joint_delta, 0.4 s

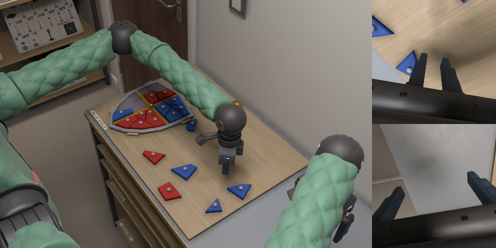R joints -7 115 14 108 114 -87 22, 622 -582 272, 0 0 -100, 0 100 0, 110. L joints 95 7 -93 96 -85 87 -136, 668 -227 73, -1 1 -100, 70 71 0, 25. Torso joints 518. Base. Camera 82 -834 1084, 42 58 -70, 81 -59 -1

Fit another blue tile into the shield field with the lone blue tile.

R500501501501501500501500 L493432494427494490494500 B500500500
